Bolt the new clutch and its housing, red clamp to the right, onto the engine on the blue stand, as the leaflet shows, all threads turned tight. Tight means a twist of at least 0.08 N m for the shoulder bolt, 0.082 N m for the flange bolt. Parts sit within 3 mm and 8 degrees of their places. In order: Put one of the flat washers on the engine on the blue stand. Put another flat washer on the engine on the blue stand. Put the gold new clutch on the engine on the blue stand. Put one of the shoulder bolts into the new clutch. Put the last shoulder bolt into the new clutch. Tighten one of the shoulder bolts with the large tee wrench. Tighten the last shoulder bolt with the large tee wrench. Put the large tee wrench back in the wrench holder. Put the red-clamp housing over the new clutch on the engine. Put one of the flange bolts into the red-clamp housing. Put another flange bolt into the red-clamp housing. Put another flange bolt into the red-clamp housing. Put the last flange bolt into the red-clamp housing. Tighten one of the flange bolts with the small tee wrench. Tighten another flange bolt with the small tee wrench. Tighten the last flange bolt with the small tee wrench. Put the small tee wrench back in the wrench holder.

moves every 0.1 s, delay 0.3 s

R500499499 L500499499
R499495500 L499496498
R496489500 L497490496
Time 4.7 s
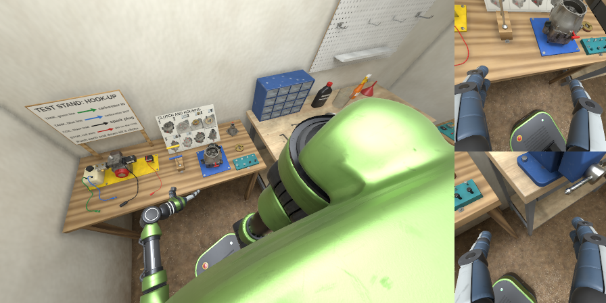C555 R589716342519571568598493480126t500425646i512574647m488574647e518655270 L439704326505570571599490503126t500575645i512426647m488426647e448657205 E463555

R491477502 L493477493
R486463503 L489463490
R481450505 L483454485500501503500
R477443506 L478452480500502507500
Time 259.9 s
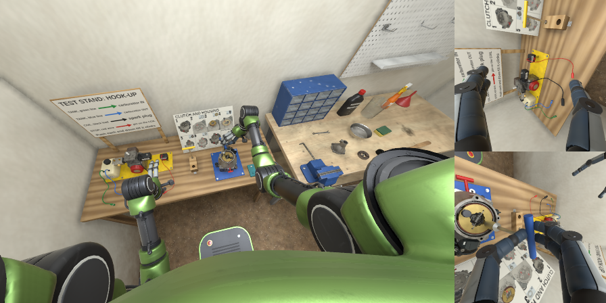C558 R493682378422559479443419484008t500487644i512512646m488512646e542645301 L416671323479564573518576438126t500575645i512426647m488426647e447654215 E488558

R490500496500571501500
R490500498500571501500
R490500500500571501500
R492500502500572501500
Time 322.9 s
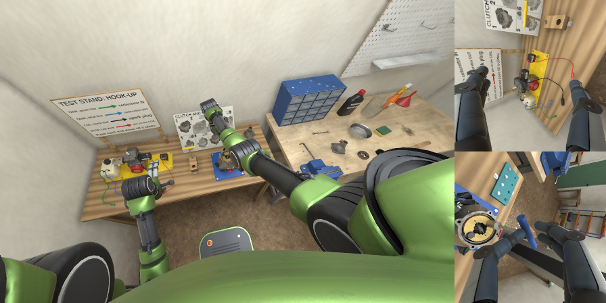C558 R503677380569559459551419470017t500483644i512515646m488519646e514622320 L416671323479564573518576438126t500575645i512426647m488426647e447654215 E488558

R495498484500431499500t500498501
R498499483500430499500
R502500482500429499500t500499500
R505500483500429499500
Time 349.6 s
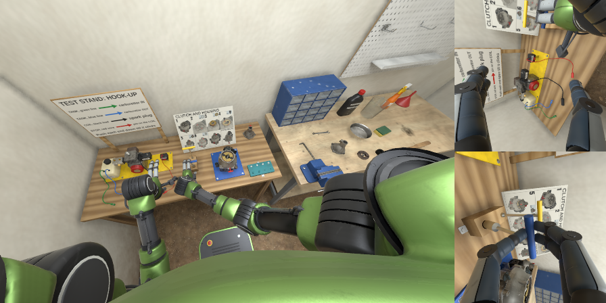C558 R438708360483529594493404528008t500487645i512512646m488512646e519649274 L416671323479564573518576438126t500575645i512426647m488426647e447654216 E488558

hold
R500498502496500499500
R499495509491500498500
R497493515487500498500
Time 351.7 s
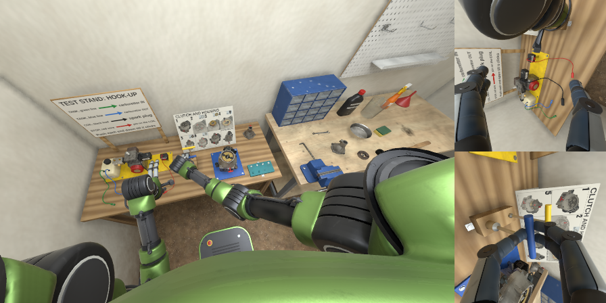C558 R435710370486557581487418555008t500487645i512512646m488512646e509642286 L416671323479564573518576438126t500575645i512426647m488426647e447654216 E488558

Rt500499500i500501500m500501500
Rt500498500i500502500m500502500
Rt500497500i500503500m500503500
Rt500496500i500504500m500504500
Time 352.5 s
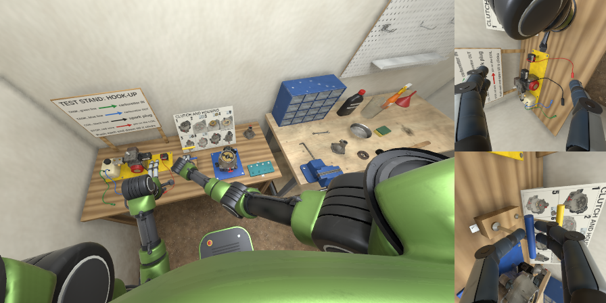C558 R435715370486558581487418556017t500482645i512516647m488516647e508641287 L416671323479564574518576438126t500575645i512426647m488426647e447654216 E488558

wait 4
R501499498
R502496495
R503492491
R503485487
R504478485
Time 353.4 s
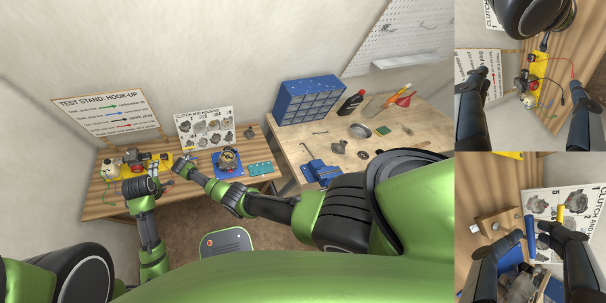C558 R435715370486558581487418556024t500479645i512520647m488520647e508641287 L416671323479564573518576438126t500575645i512426647m488426647e447654216 E488558

R503476487
R503479490
R503487494
hold
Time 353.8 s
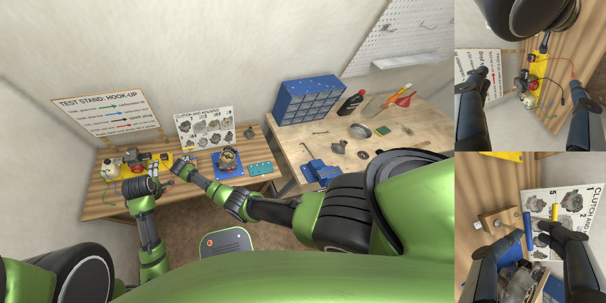C558 R436709365486558581487418556024t500479645i512520647m488520647e512644283 L416671323479564574518576438126t500575645i512426647m488426647e447654216 E488558

R501498498
hold
hold
hold
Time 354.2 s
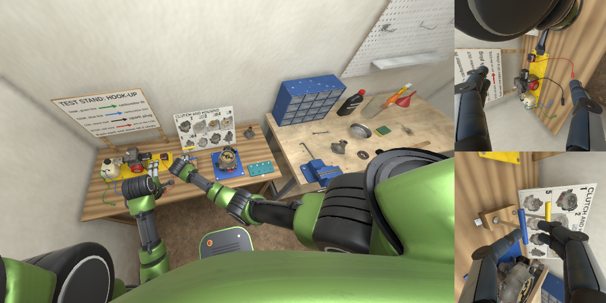C558 R437706364486558581487418556024t500479645i512520647m488520647e513645282 L416671323479564574518576438126t500575645i512426647m488426647e447654216 E488558

R501489499
R501481500
R501482500
hold
hold
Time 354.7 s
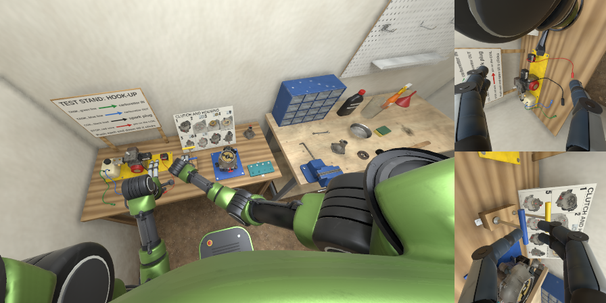C558 R437705364486558581487418556024t500479645i512520647m488520647e513645281 L416671323479564574518576438126t500575645i512426647m488426647e447654216 E488558

hold
hold
B502498500
B509491500
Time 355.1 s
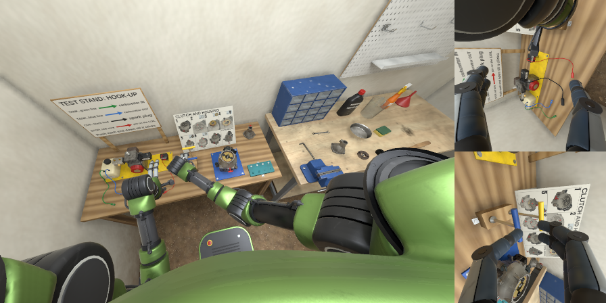C558 R436701364486558581487418556024t500479645i512520647m488520647e514646281 L416671323479564573518576438126t500575645i512426647m488426647e447654216 E488558

B520481500
B530472500
B537464499
B542459499
B545457499
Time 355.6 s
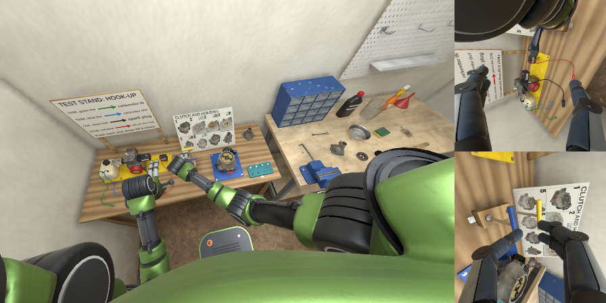C558 R437700365486557581486418555024t500479645i512520647m488520647e516646285 L417671324479564574518577439126t500575645i512426647m488426647e449654219 E488558

R500499499 B544458500
B540460500
B535466500
B528473499
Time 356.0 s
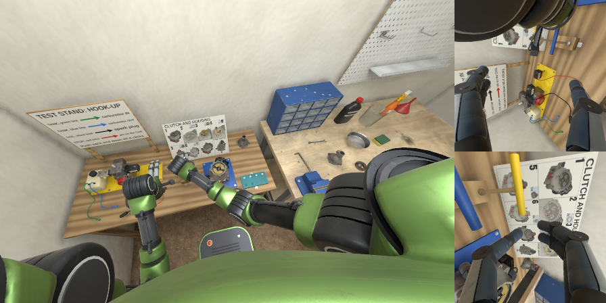C558 R437701364486558580487418556024t500479645i512520647m488520647e514646281 L416671323479564573517576438126t500575645i512426647m488426647e447654215 E488558

B518482499
B508492500
hold
hold
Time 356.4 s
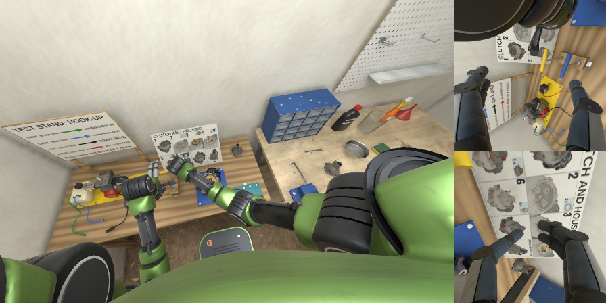C558 R436701363486558580487418556024t500479645i512520647m488520647e514646280 L416671322479565573518576438126t500575645i512426647m488426647e447654215 E488558

hold
hold
hold
hold
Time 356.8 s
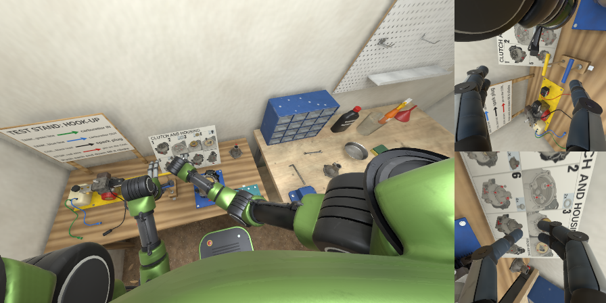C558 R436701363486557581487418556024t500479645i512520647m488520647e514646281 L416671322479564574518577438126t500575645i512426647m488426647e447654215 E488558

hold
hold
hold
hold
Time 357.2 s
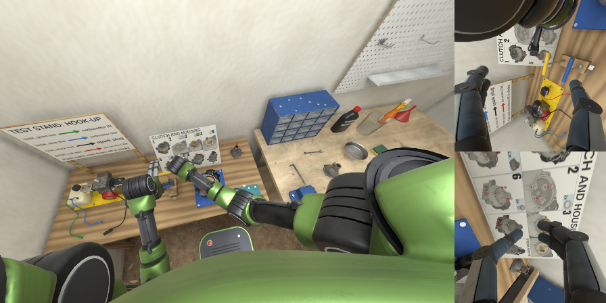C558 R437701364486558581487418556024t500479645i512520647m488520647e514646281 L416671323479565573518576438126t500575645i512426647m488426647e447654216 E488558

hold
hold
R508496503498503504500t500492500i500507500m500507500
R516491507496506508500t500487500i500513500m500513500
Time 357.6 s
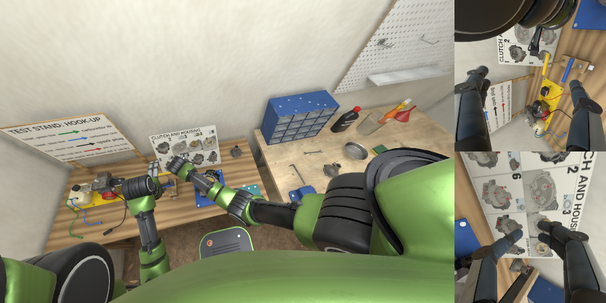C558 R437701364486557581487418556024t500479645i512520647m488520647e514646281 L416671323479564574518577438126t500575645i512426647m488426647e447654216 E488558

R529483513492512515500t500488500
R541475520488518522500
R552470525485524527500
R557468529483527529500
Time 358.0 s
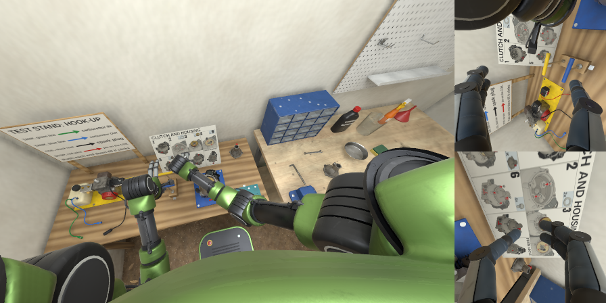C558 R439699365486559580493419559040t500470646i512528647m488528647e518647281 L416671323479564573518576438126t500575645i512426647m488426647e447654216 E488558

R559468530483529528500
R559469531483531528500
R560473531483532527500
R561479531484533526500
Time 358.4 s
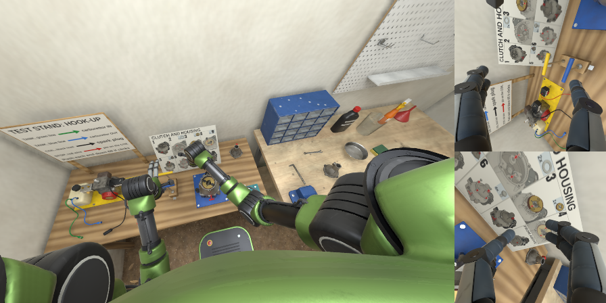C558 R453691372488567573528432568050t500466645i512533647m488533647e526650282 L416671323479564574518577438126t500575645i512426647m488426647e447654216 E488558

R562487531484534524500
R562495532484535523500
R559507530484536521500
R554520528484536520500
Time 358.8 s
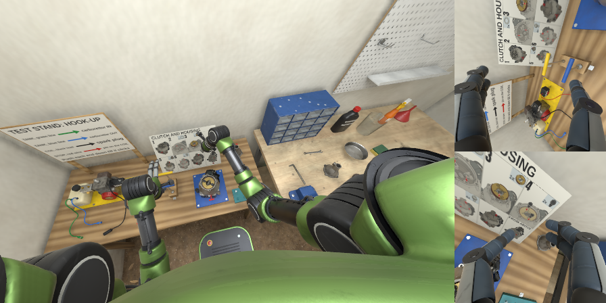C558 R473682383489578562570462560050t500466645i512533647m488533647e534650285 L416671323479564574518576438126t500575645i512426647m488426647e447654216 E488558

R546535523485537519500
R540546520485538518500
R535555517486539516500
R532560516486540514500
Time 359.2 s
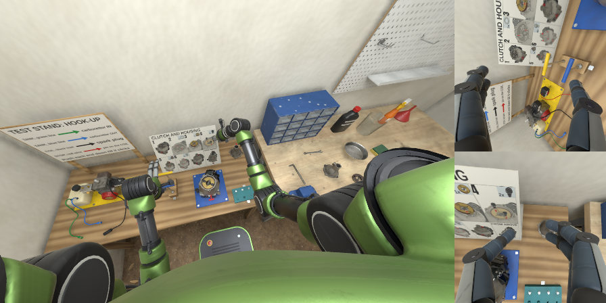C558 R493684393491586550595493529050t500466645i512533647m488533647e540650289 L416671323479564574518576438126t500575645i512426647m488426647e447654216 E488558

R530563515486541513500
R529561515487540511500
R525553512489534508500
R519540509492526506500
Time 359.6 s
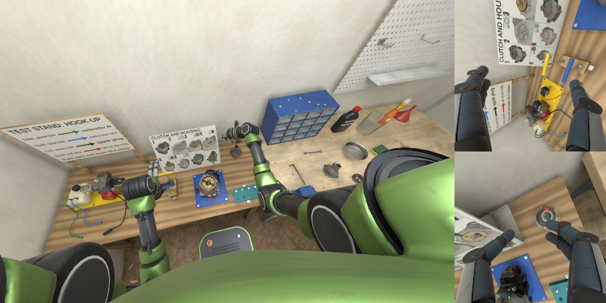C558 R506701400493593537598514484050t500466645i512533647m488533647e543649291 L416671323479564574518576438126t500575645i512426647m488426647e447654216 E488558

R511524504495516503500
R505510501
hold
hold
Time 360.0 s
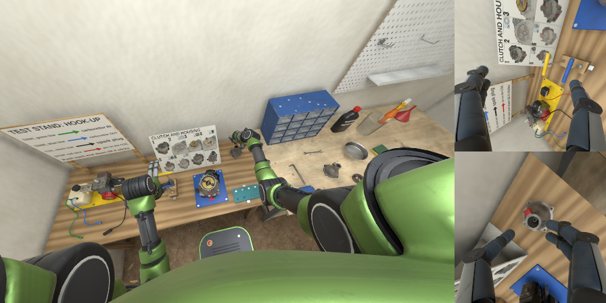C558 R515720404495597525580519443050t500466645i512533647m488533647e544647297 L416671323479564573518576438126t500575645i512426647m488426647e447654216 E488558

hold
hold
hold
hold
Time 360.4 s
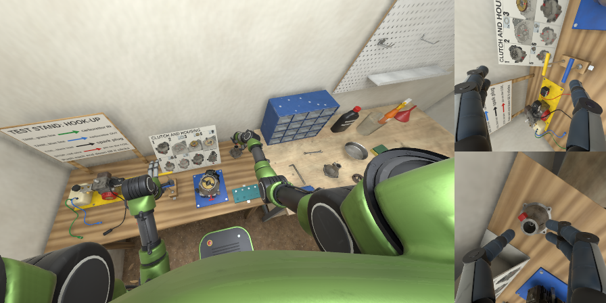C558 R516723405495597523576519438050t500466645i512533647m488533647e544646299 L416671323479564574518576438126t500575645i512426647m488426647e447654216 E488558

R499499500
hold
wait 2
R499506497
R498514496
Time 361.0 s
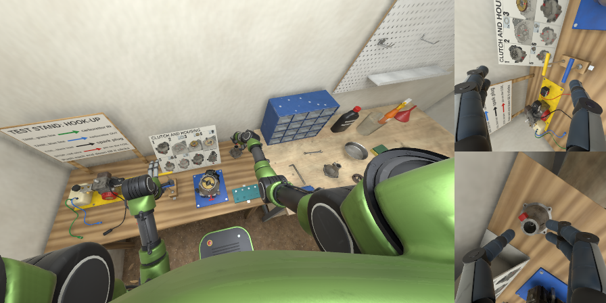C558 R516723405496597523576518438050t500466645i512533647m488533647e544646299 L416671323479564573518576438126t500575645i512426647m488426647e447654216 E488558

R497519497501499500500
R497520499
R498519500
R499517501
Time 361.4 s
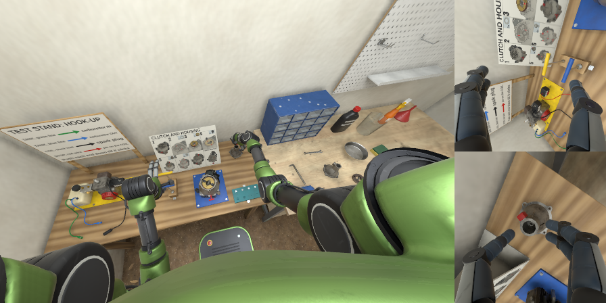C558 R516726404496597523576518438050t500466645i512533647m488533647e543646299 L416671323479564573518576438126t500575645i512426647m488426647e447654216 E488558

R500512502
R500509501
hold
hold
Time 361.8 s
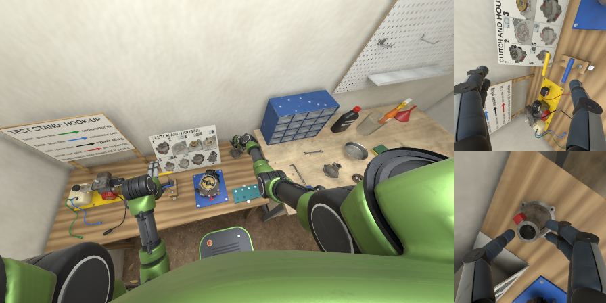C558 R515732405495597524577519439050t500466645i512533647m488533647e543644303 L416671323479564573518576438126t500575645i512426647m488426647e447654216 E488558

hold
hold
hold
hold
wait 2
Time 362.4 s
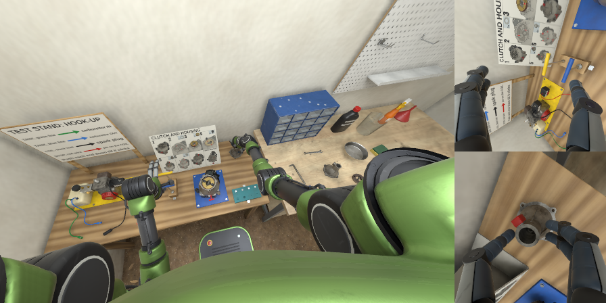C558 R515734405495597524577519439050t500466645i512533647m488533647e542642305 L416671323479564573518576438126t500575645i512426647m488426647e447654215 E488558

Rt500508500i500491500m500491500
Rt500512500i500488500m500488500
Rt500512500i500488500m500488500
Rt500502499i500498499m500498499
R501500498t500503499i500499499m500499499
Rt500508497i500495498m500496498
Rt500512496i500492498m500493498
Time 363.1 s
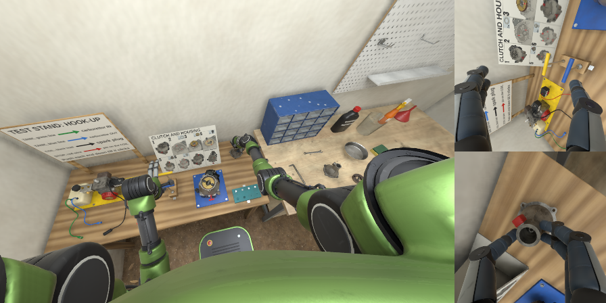C558 R515734405495597524577519439032t500474646i512523647m488522647e542642305 L416671323479564573518576438126t500575645i512426647m488426647e447654216 E488558

hold
Rt500512497i500490498m500492498
Rt500511497i500490497
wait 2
R500496499
R500493499
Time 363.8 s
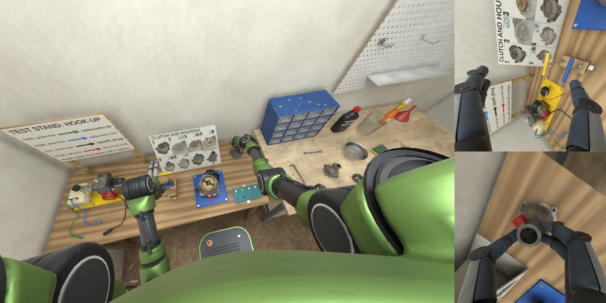C558 R515735405496597524577519439028t500477645i512522646m488521646e542642305 L416671323479564573518576438126t500575645i512426647m488426647e447654216 E488558

R500487499
R500482500
R500482499
R500484499
R500490498
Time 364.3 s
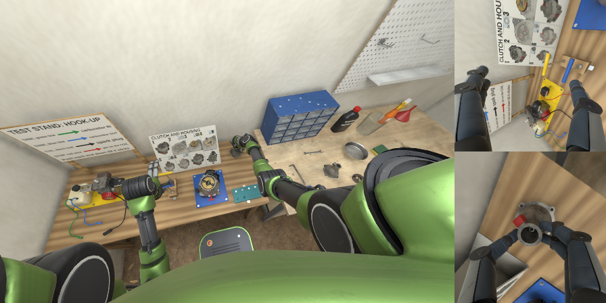C558 R515733405495597524577519439027t500477645i512522646m488520646e542643304 L416671323479564573518576438126t500575645i512426647m488426647e447654215 E488558

R500493499
hold
hold
hold
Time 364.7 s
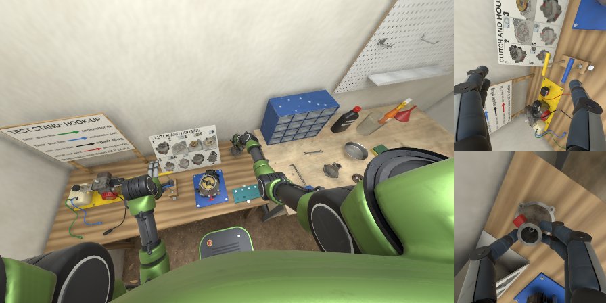C558 R515728405495597524577519439027t500477645i512522646m488520646e543645301 L416671323479564573518576438126t500575645i512426647m488426647e447654215 E488558

R500496499500499499500
R500494499500496498500
R499489498500492498500
R499486498500489497500
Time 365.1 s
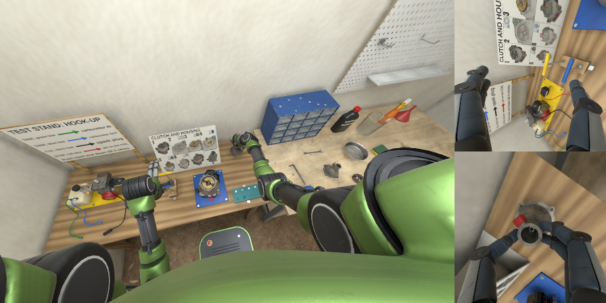C558 R515728405495597524577519439027t500477645i512522646m488520646e543645301 L416671323479564573518576438126t500575645i512426647m488426647e447654215 E488558

R499483497500487496500
R499482497500485496500
R499481497500484496500
R499481497500484496500
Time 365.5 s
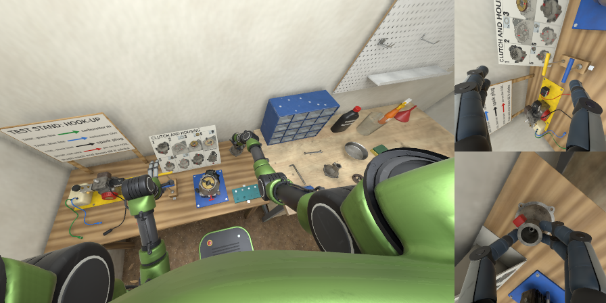C558 R515724405496597523584516448027t500477645i512522646m488520646e543645301 L416671323479564573518576438126t500575645i512426647m488426647e447654215 E488558

R499481498500484496500
R498481498500484496500
R498481497500484496500
R498481497500484496500
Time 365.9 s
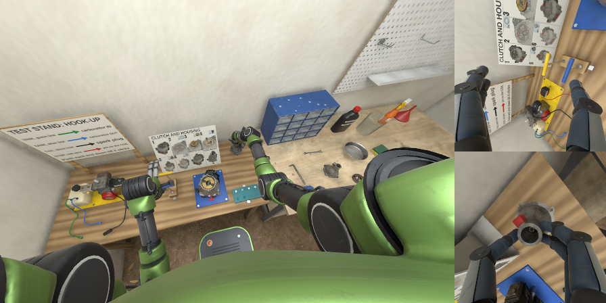C558 R514719404497597523592512462027t500477645i512522646m488520646e543645301 L416671323479564573518576438126t500575645i512426647m488426647e447654215 E488558

R499481497500485496500
R499481497500485496500
R499481497499484495500
R499481497499484495500
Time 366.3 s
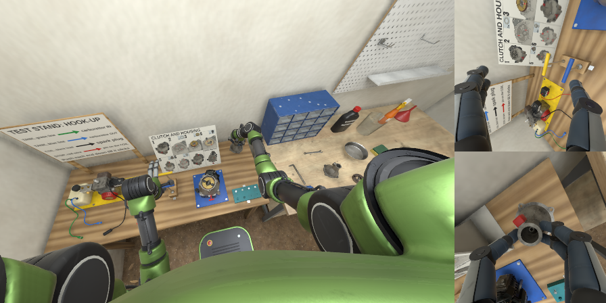C558 R514714403497597523598508480027t500477645i512522646m488520646e543644303 L416671323479564573518576438126t500575645i512426647m488426647e447654215 E488558

R499480497499484496500
R499481497499484496500
R499481497499484496500
R498481497500484496500
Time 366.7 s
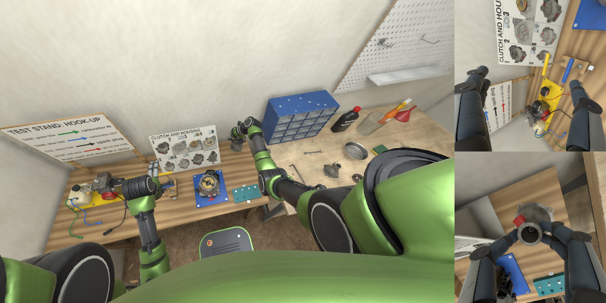C558 R513707403498598522600502501027t500477645i512522646m488520646e543642305 L416671323479564573518576438126t500575645i512426647m488426647e447654215 E488558

R498481497500484496500
R498481497499484496500
R499481497499484496500
R499481497500485496500
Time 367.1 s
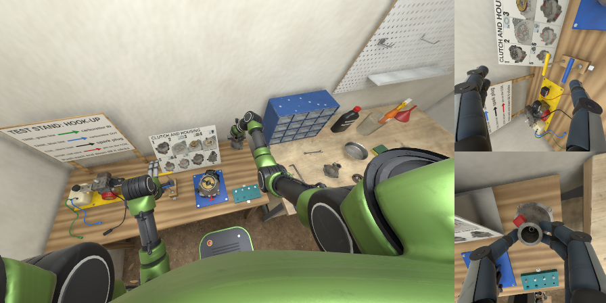C558 R513702402499598521598497517027t500477645i512522646m488520646e543641307 L416671323479564573518576438126t500575645i512426647m488426647e447654215 E488558

R499481497502485497500
R498481496504484497500
R498481496509484498500
R499482495512484498500
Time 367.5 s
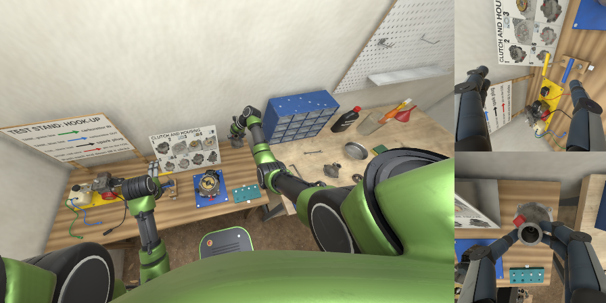C558 R512696402500598521593493535027t500477645i512522646m488520646e542639310 L416671323479564573518576438126t500575645i512426647m488426647e447654215 E488558

R499482495515485498500
R499481495515485498500
R499482495515485497500
R499482495514486497500
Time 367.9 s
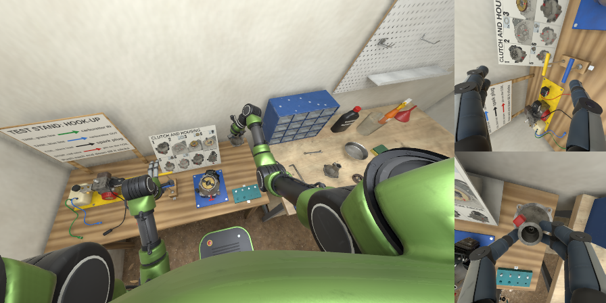C558 R512690401497595530585486551027t500477645i512522646m488520646e542641308 L416671323479564573518576438126t500575645i512426647m488426647e447654215 E488558

R499482496513486496500
R499482496512486495500
R499482496512486494500
R499482496511486493500
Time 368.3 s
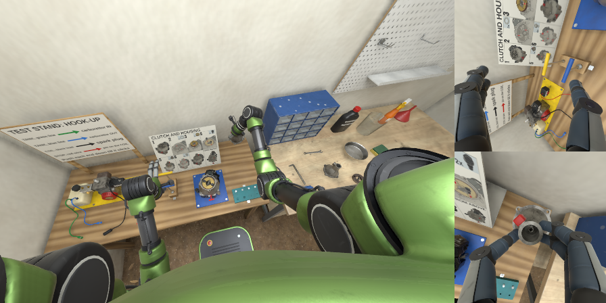C558 R511685400494589545575474561027t500477645i512522646m488520646e542644302 L416671323479564573518576438126t500575645i512426647m488426647e447654215 E488558

R499482496510487493500
R499482496510487493500
R499482496509488492500
R499482496510488492500
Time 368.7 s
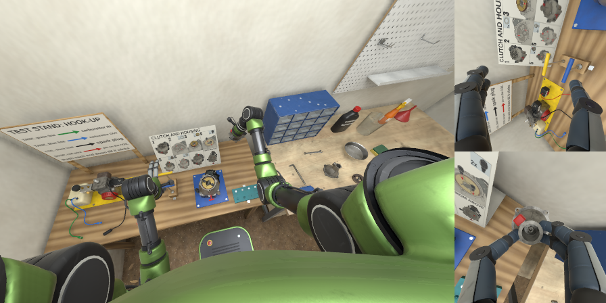C558 R511679400491582556561460568027t500477645i512522646m488520646e542646298 L416671323479564573518576438126t500575645i512426647m488426647e447654215 E488558

R499481496510488491500
R499482496510488491500t500510497i500489497
R499482496510488491500
R499483496510488491500
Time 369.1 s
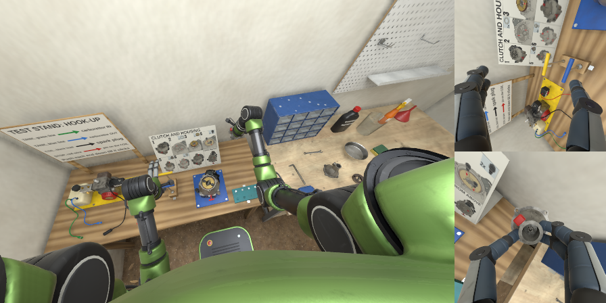C558 R511673399490577563547448571027t500477645i512522646m488520646e541647296 L416671323479564573518576438126t500575645i512426647m488426647e447654215 E488558

R498484495509489491500
R497485494509489490500
R495488492508489490500
R494492489508489490500
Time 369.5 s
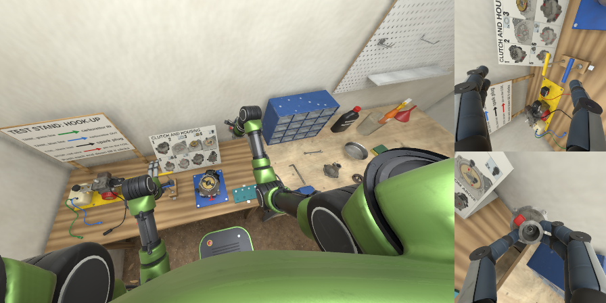C558 R510668398488570570531436570027t500477645i512522646m488519646e541648293 L416671323479564573518576438126t500575645i512426647m488426647e447654215 E488558

R492495487506490490500
R491497485506490490500
R491498485506490491500
R490499484506489491500
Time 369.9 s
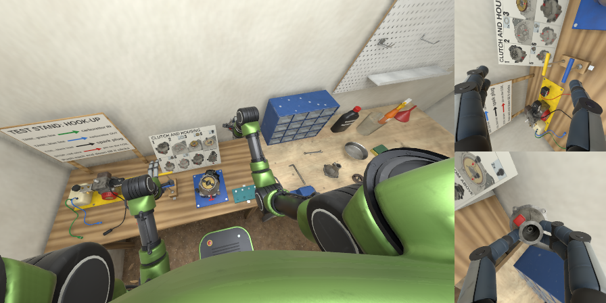C558 R508664395486565575511426566026t500477645i512522646m488519646e540650289 L416671323479564573518576438126t500575645i512426647m488426647e447654215 E488558

R491499485505489490500
R490498485504489490500
R490499485503490490500
R490499485504490490500
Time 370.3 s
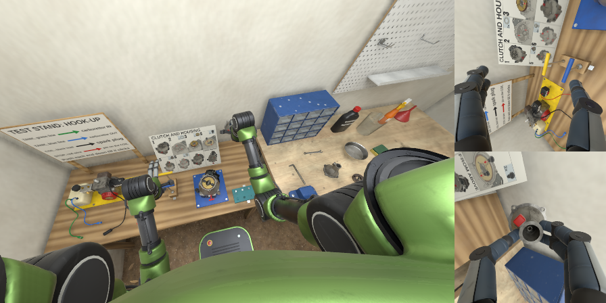C558 R504664391483562577495422562026t500477645i512522646m488519646e540651285 L416671323479564573518576438126t500575645i512426647m488426647e447654216 E488558

R490499484505490490500
R491498484506489490500
R491498484505489490500
R491498485504489490500
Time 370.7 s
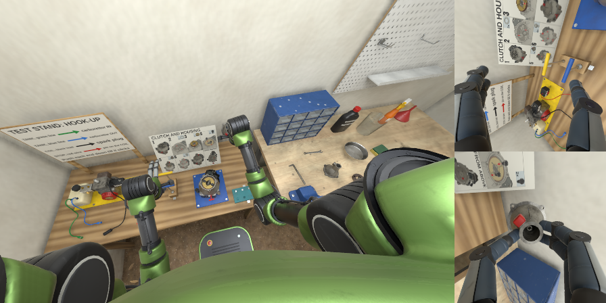C558 R501664387482561577480421558026t500477645i512522646m488519646e539652282 L416671323479564573518576438126t500575645i512426647m488426647e447654216 E488558

R490499485503490490500
R490499485503490490500
R490498485503490489500
R491498485502490489500
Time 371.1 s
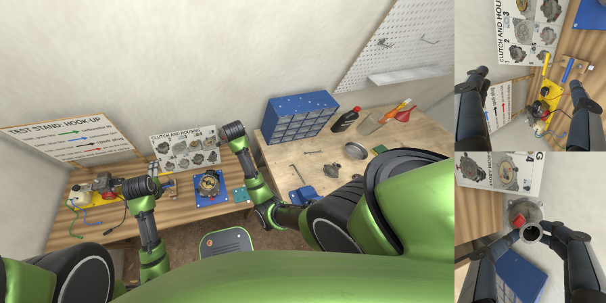C558 R498664382479560578463422550026t500477645i512522646m488519646e539653278 L416671323479564573518576438126t500575645i512426647m488426647e447654216 E488558

R491498485502489489500
R491499485502489490500
R490499485503489490500
R491498485503490490500
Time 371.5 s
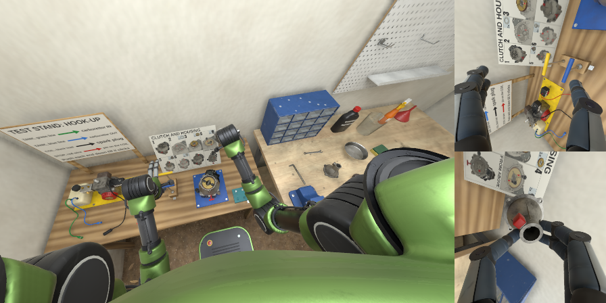C558 R495664377477560576448426543026t500477645i512522646m488519646e539654275 L416671323479564573518576438126t500575645i512426647m488426647e447654216 E488558

R490498485503489490500
R491498485502489490500
R490499485502489490500i500488496m500495499
R491499486503490490500
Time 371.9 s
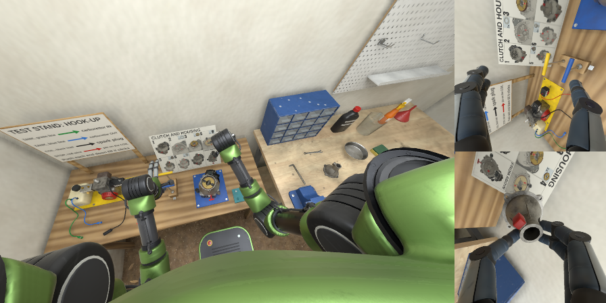C558 R491664372475561575433433532026t500477645i512522646m488519646e539654272 L416671323479564573518576438126t500575645i512426647m488426647e447654216 E488558

R494499490502493493500
hold
hold
hold
